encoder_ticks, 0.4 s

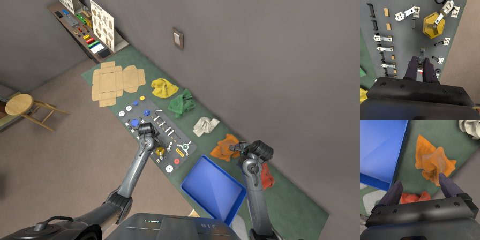R joints -19 15 -2 125 43 -110 56, 299 -330 203, 0 0 -100, 100 0 0, 94. L joints -5 3 -16 98 31 -93 27, 390 195 102, 1 0 -100, -67 74 -1, 19. Torso joints 621. Base. Camera 216 4 928, 36 2 -93, 7 -100 0
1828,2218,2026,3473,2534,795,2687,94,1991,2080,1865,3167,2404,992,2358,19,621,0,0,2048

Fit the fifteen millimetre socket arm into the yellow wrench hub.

1829,2219,2026,3473,2534,795,2688,94,1917,2129,1782,3236,2651,998,2588,0,621,0,0,2048
